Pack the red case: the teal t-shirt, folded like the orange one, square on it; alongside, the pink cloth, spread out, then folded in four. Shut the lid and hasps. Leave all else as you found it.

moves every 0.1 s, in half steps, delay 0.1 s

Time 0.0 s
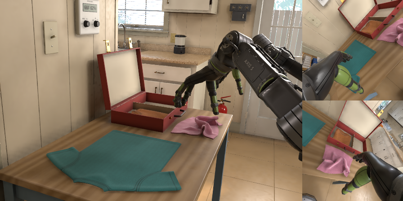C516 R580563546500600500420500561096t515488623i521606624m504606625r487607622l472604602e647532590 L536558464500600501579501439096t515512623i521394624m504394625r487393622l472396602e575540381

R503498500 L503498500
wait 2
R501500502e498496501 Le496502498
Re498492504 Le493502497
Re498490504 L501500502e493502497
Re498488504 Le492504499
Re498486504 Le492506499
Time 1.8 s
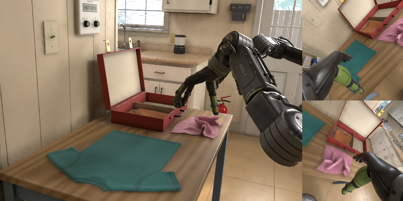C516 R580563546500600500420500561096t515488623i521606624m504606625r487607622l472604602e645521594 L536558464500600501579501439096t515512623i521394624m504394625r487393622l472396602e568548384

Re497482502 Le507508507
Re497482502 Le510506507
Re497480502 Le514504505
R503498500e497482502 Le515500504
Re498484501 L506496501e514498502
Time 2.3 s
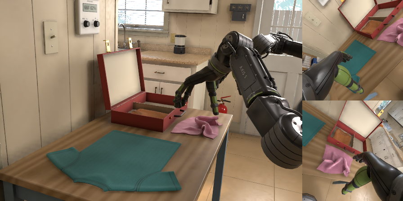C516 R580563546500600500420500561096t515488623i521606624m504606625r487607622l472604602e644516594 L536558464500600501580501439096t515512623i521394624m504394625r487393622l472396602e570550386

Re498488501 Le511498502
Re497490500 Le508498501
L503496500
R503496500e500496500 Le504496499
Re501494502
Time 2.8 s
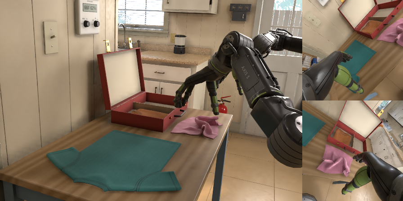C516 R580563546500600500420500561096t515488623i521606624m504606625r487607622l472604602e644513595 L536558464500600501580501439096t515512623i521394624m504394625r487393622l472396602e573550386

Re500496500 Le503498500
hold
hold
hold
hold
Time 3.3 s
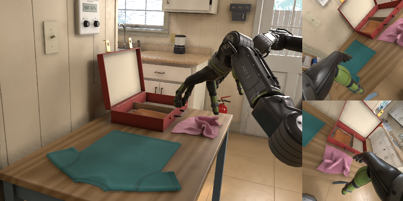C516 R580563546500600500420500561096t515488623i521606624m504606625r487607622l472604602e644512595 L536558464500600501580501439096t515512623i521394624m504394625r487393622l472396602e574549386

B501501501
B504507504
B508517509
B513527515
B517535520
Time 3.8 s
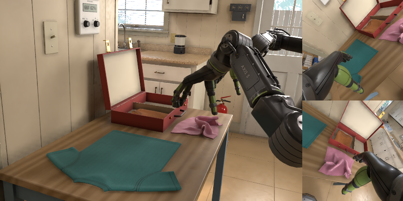C516 R575563543500600500419500559096t515488623i521606624m504606625r487607622l472604602e639512593 L533557460499600501581501441096t515512623i521394624m504394625r487393622l472396602e572549383

B521542524
B523549527
L502498499500502500500 B525553529
B527556531
B527556531
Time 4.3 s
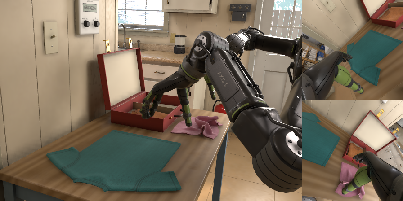C516 R543563519500600500414500551096t515488623i521606624m504606625r487607622l472604602e605512577 L509558433500600501586501449096t515512623i521394624m504394625r487393622l472396602e558549363

B526555531
B525553529
B523549527
B520543524
B517534519
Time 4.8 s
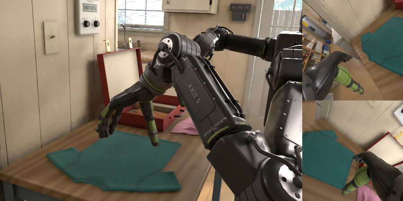C516 R511563490500600500409500541096t515488623i521606624m504606625r487607622l472604602e566512555 L487558400500600501591501459096t515512623i521394624m504394625r487393622l472396602e543550336

B513526514
B508516509
B504507505
hold
hold
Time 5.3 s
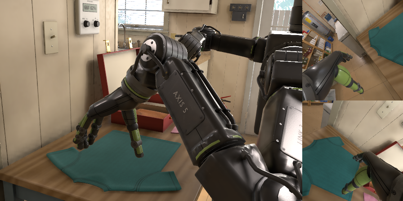C516 R500563479500600500407500537096t515488623i521606624m504606625r487607622l472604602e550512544 L480558388500600501593501462096t515512623i521394624m504394625r487393622l472396602e537549324

hold
hold
hold
hold
hold
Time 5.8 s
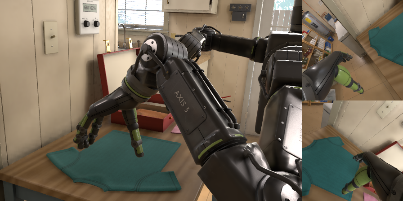C516 R500563479500600500407500537096t515488623i521606624m504606625r487607622l472604602e550512543 L480558388500600501593501462096t515512623i521394624m504394625r487393622l472396602e538550324

hold
R498500511t500503501i500499500m500499500r500499500l500499500 L493498515t500497501i500502501m500501500r500501500l500501500
R491500519t500508502i500496501m500498500r500497500l500498501 L484502526500502500500t500491502i500504501m500503500r500504500l500502501
R486502525t500506502m500497500r500497500 L479502535500504500500t500495501i500503501m500502500
R484504529t500516503i500491502m500493500r500495500l500497502 L475504540t500486503i500508502m500506500r500504500l500503502
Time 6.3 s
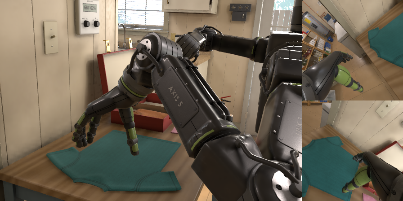C516 R499563482500600500407500537096t515493625i521603625m504605625r488604622l472603603e551512545 L478559392500600501592500461095t515506625i521398625m504396625r488396622l472397603e535546324

R483506535t500501500i500497501m500499500 L471504546501502502500t500499500i500502500m500501500
R483506537t500508501i500494501m500498500r500495500l500496502 L469506549501504502500t500492501i500505501m500502500r500505500l500504502
R481508538t500496498i500499499m500496500l500498501 L465510555501506502500t500503499i500499499m500501500
R478510538t500504500i500497500m500496500r500496500l500497502 L463512559500506500500t500490501i500505501m500506500r500505500l500504502
R477512539t500497499i500500499m500496500r500496500l500499500 L463514561500504500500t500502499i500501499m500505500r500504500l500500501
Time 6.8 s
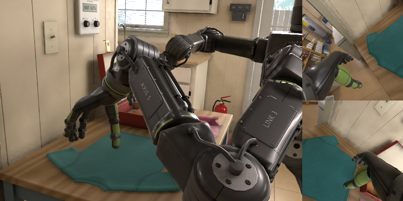C516 R493566491500600500407500537082t515500625i521595626m504599625r488598622l472599605e555514549 L469561405500600501590500457084t515500626i521403626m504399625r488402622l472402605e523545331

R476514542t500501499i500497499m500495500r500495500l501497501 L460516564500506503500i500502499m500505500r500505500l500504502
R477516544m500495500r500495500l500496502 L460518564500506503500t500504498i500501499m500505500r500505500
R476518542t500507499i500495500m500495500r500495500l500494502 L461520565500506500500t500494499i500504500m500505500r500505500l500505502
R476522542t500504500i500494500m500495500r500495500 L459524567500506500500t500497499i500505500m500505500r500505500l500504502
R476524542t500505500i500494500m500490500r500495500l500494501 L456526566500506503500t500496500i500510500m500505500r500505500l500504501
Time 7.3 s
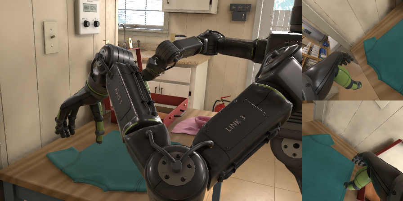C516 R486571502500600500407500537072t515504624i521591625m504592625r488590622l473590609e559517553 L457567423501600500588499452073t515496624i521408625m504408625r488410622l472407608e510554350

R477522539t500505500i500494500m500495500r500495500 L456528566500506503500t500495500i500505500m500505500r500505500l500504501
R475524538i500494500m500495500r500495500l500495500 L458528565501506502500i500505500m500510500r500505500l500504500
R477526536t500505500i500494500m500495500r500495500l500496500 L460530564501506502500t500495500i500505500m500505500r500505500l500501499
R477526536t500505500i500495500r500495500l500496500 L459530562501506502500t500491500i500506500m500505500r500505500l499505499
R477526534i500495500m500495500r500495500l500496500 L457530560501506502500t500496500i500505500m500505500r500505500l499504498
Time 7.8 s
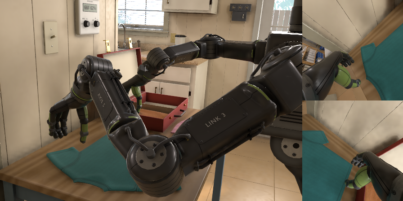C516 R478578513500600500407500537056t515511624i521581625m504582625r488583622l473582609e561521554 L445576441501600499585499447057t515490624i521418625m504418625r488418622l473417611e503557367

R481526531t500504500i500495500m500495500r500495500 L461530558501506502500t500496500i500505500r500505500
R481526528t500504500i500495500m500495500r500495500l500496500 L463532554501504502500t500497500i500505500m500505500r500505500
R480528527t500504500i500496500m500495500r500495500l500496500 L464532553501504502500t500496500i500505500m500505500r500505500l500504500
R482530523t500504500i500496500m500495500r500495500l500496500 L466532549501504502500t500496500i500505500m500505500r500504500
R484530522t500504500i500497500m500496500r500496500l500497500 L467534546501504502500t500496500i500504500m500505500r500504500l500504500
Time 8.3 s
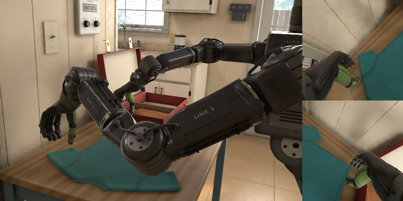C516 R472586521500600500407500537042t515517624i521574625m504574625r488575622l473576609e560525554 L434585457501600499582499443042t515483624i521426625m504425625r488425622l473423609e499557384

R485530521t500504500 L470534541t500496500i500503500m500503500l500502500
R487528517t500504500i500498500m500498500r500498500l500498500 L473534537501502502500t500496500i500503500r500502500l500502500
R489526515t500503500 L476532532501502502500t501486497i500508498m500504499
R491526511t501511498i500494499m500496499r500498500l500498500 L480528527501502502500t500497500i500502500m500501500r500502500l500502500
R493522510t500504500i500499500m500499500 L483524525501502502500t500493498i500504499m500503499
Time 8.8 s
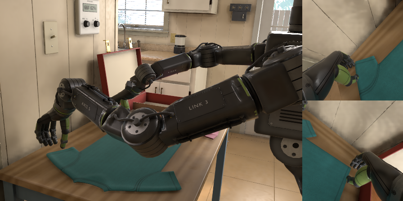C516 R467595527500600500407500537032t515523624i521570625m504570625r488571622l472573609e559529552 L426595468501600499580499440025t516472623i521434624m504431625r488429622l473427609e498555399

R495518506t500510498i500495499m500497499 L487520519t499505501i500497501m500499500
R498508504t499496501i500502501m500501501 L493510510
R500500500 Lm500499501
hold
hold
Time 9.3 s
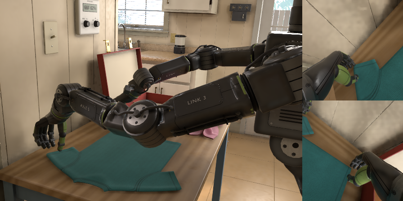C516 R466598528500600500407500537028t515526624i521569626m504569626r488570622l472572609e558531551 L423598472500600500580500440030t515476624i521431625m504430625r488430621l473428609e498552406

hold
hold
R503496498 L504496499
hold
L503496498
R502496499
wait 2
R502500499500502500500 L502498499
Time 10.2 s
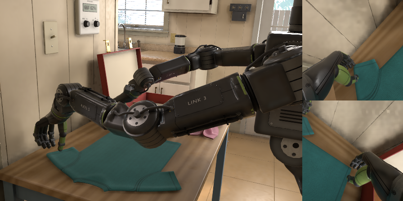C516 R466598528500600500407500537030t515524624i521569626m504569626r488570622l472572609e558531551 L423598472500600500580500440030t515476624i521431625m504431626r488430621l473428609e499552406

R502504499 L502504499
R502508499 L501508502
R500510497 L501508502
R499510498 L498506501
R500508500 L500508500501502502500
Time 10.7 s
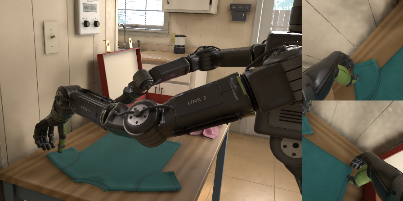C516 R466600528500600500408500538030t515524624i521569626m504569626r488570622l472572609e558532550 L422600473500600500580500440030t515476624i521431625m504431626r488430621l473428609e499552407

R502508499 L502508499
R502508496 L502508499
R500508497 L502508499
R502508499 L502508499
R503510500 L504508499
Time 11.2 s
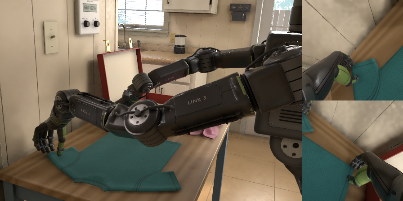C516 R465603528500600500408500538030t515524624i521569626m504569626r488570622l472572609e557533550 L422603473500600500579500439030t515476624i521431625m504431626r488430621l473428609e499553408

R502510499 L504508499
R503508498 L503510498
R503508498 L503508498
R502508499 L503508498
R502496499 L503496498
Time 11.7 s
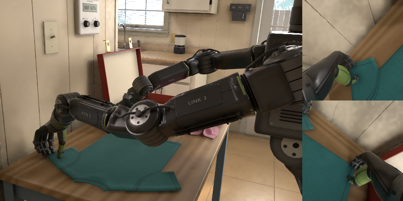C516 R465606528500600500408500538030t515524624i521569626m504569626r488570622l472572609e557535549 L422605473499600500579501439030t515476624i521431625m504431625r488430621l473428609e500553409

hold
Li500499500
L503498498
hold
hold
R502498499501500502500 L503500498501500502500
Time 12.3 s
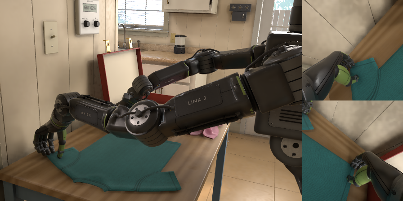C516 R465606528500600500408500538030t515524624i521569626m504569626r488570622l472572609e557535549 L422605473500600500579500439030t515476624i521431625m504431625r488430621l473428609e500553409

R503500498502500506500 L503502498504500505500
R503504498502500506500 L505502496504500505500
R502506499502500503500 L505504496
R502506499 Lt500500501
hold
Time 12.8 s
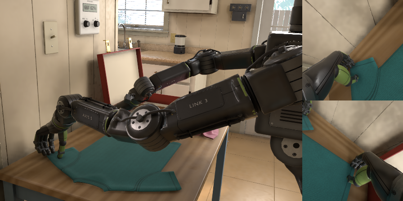C516 R465606528496600501408496538030t514524624i521569626m504569626r488570622l472572609e558536550 L422605473497600502579504439030t515475624i521430625m504431625r488430621l473428609e500555407

R502508499t501500500 L502506499
hold
Rt501504499i500497499m500498499r500493500l500493500 Lt501496500i500501500m500501500r500506500l500506500
R504506499t502512498i500493499m500496499 L504508495t501492498i500504499m500503499
R506506498t503522494i500488497m500493498 Lt502484496i500507499m500505499l500505500
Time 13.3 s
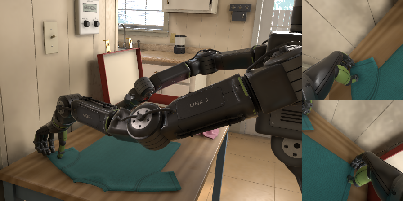C516 R466606528497600501408496538029t514525624i521568625m504569626r488568622l472570610e558536549 L422605473497600502579504439029t515475625i521431625m504431626r488432622l473429609e500555408

R506504498t504532488i499483495m500491497 L505506496t502478493i500511497m500506498r500502500
Rt503529486i499483494m500490497r500498500l500497500 L506504495t503473489i500514496m500508497l500502500
R506502498t502518492i500488496r500497500l500496500 L508504494t502480491i500512496m500507498r500502500l500502500
R508502497m500495499r500496500l500496500 L508504494t502484493i499511497m500506499r500503500l500503500
R508504497t502514494r500496500l500497500 L508504494t502486493m500505499r500503500l500503500
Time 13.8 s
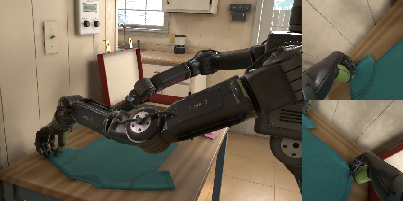C516 R466606528496600501408496538000t516545619i520559624m504559623r488561622l472563610e558536550 L423606473497600502579504439000t516454619i521440623m504439623r488437622l473435609e500556406

R508504497m500495499r500496500l500497500 L508504494t502482491i499515495m500506498r500503500l500503500
R508506497t501512495i499487496l500497500 L505506494t502484492i500514495r500503500l500503500
R508506497t501517492i499484495m500494499 L505508494t503480490i500517494m500507498
R508506497m501494498r500499500 L508508494r500502500l500502500
R508508497t502523487i498481492m501492497r500498500l500498500 L510508493t503477487i499519493m501508497r500502500l500502500
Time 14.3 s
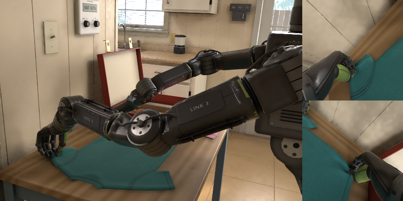C516 R467606527496600502408495538000t517545620i522559624m504557624r488556622l472558610e559536550 L423606472496600503579505439000t516453619i521439624m504441623r488442622l473440609e501557404

R506508495t502522488i498480492r500497500l500498500 Lt503476486i498521492m501508497r500502500l500502500
R508508497t503525486i498478491m500493497 L506508495m501509497r500502500
Rt503525485m500492497l501499500 Lt503475485i498522492l500501500
Rt504523486i495479490m500491496r500498500l501498500 Li500522491r500502500l500502500
Ri495479491m501490496 Lt504474484i501523491m500509496
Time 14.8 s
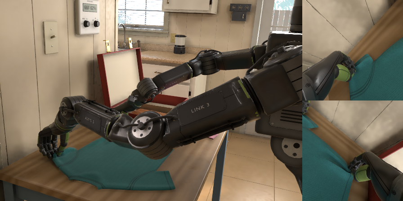C516 R468606527496600502408495538000t516551618i524556625m504556624r488553622l472556610e559536551 L424606472496600503579505439000t516453620i519439625m504443624r488445622l473442609e501558403

Rt504522487l500498500 Lm500510496
R503506498m501489496r500499500 Lt503474484r500501500l500501500
Rt504521487r500499500l500498500 L505508496r500502500l500501500
Ri496484492r500498500 Lt502475485i491518492m501508496l500502500
R504506499t505521487m502488495
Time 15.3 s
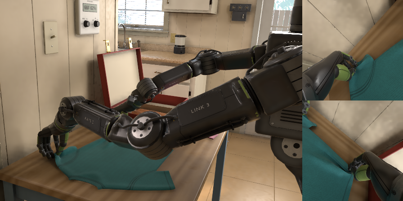C516 R468606527496600502408496538000t515554618i523551624m503555625r488551622l473553610e559536551 L424606471496600503579505439000t518450619i529443624m503446624r488447622l473445609e501558403

Ri496483492l500499500 Li491519492
Rr500499500 Li494522491m502509496r500501500
Li497523490
Rt505521487i497482491l500499500 Li501525489
Rt505521486 Ll500501500
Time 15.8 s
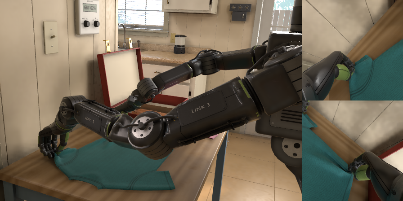C516 R468606527496600502408496538000t515555618i523550624m503555625r488549622l472551610e559536551 L425605472496600503579505439000t516448619i516438626m503444624r488448622l473446609e501558403

Lm501511495
Lt501476485
Rr500499500 Lr500501500
Li496527488
Rm503487494 Ll500501500
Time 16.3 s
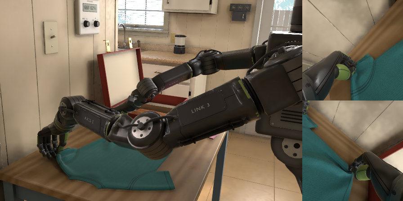C516 R468606527496600502408496538000t513555618i521550624m502555625r488548622l472550610e559536551 L424605471496600503579505439000t521447619i523438627m505453621r488449622l473447609e501558403

hold
hold
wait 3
R504504499501500502500 L504502499501498502500
R504498499502500506500 L506494498502498503500
R506494498502500506500 L506484495504498505500
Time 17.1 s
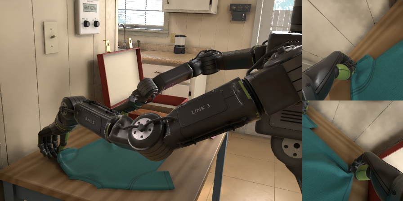C516 R468606527495600503408494538000t514555618i521550624m503556625r488548622l472550610e559536551 L424605471495600504580506440000t520447619i522438627m505453621r488450622l473448609e501559402

R508490497503500508500 L506474495503498508500
R508488497504500509500 L509470496505498511500
R508488497504500512500 L512472496507496510500
R508488497504500512500 L514474495507494510500
R508488497505500514500t506520487 L516474495508494511500
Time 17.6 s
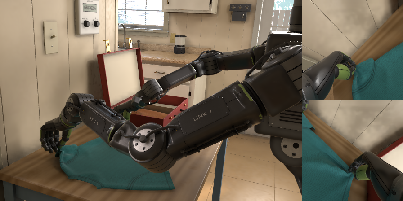C516 R469604526486599506409485538000t514556617i521549624m503556626r488548622l472550610e562537553 L426599470487599508581515443000t520447619i523438627m505453621r488450622l473448609e503562396

R508490497507500513500 L519474492508494511500
R509490496507500513500 L523474491508494511500
R510488493506500515500e498480504 L526476491509492513500
R510490493505500514500e483450500 L526478491508492514500
R507492490503498510500e465428489 L527478490507492513500
